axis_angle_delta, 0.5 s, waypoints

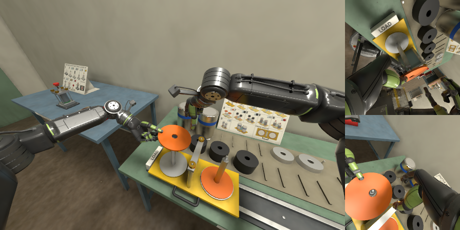R 502 -74 327, 2 4 -100, 100 9 2, 71, tips 16 4 125, 23 89 126, 7 90 126, -10 40 66, -22 39 60. L 482 55 272, -28 -96 5, 0 6 100, 1, tips 15 -38 124, 24 -55 125, 7 -54 125, -10 -42 56, -22 -41 51. Base. Head 0 34. Camera 112 2 621, 82 0 -57, 0 -100 0

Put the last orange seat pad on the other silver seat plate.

right position: -2.2 -18.3 1.1; rotation: 0.22 0.13 0.97 32.1; gripper: 7.1; thumb: 0.0 0.0 0.0; index: 0.0 0.0 0.0; middle: 0.0 0.0 0.0; ring: 0.0 0.0 0.0; little: 0.0 0.0 -0.1
left position: 0.0 -0.1 0.0; rotation: -0.99 0.17 -0.02 0.1; gripper: 0.0; thumb: 0.2 -2.1 -0.8; index: -0.2 1.0 -0.4; middle: -0.1 1.0 -0.5; ring: 0.0 0.0 0.0; little: 0.0 0.0 0.0
base: 0.0 0.0 0.0
head: 0.1 0.0
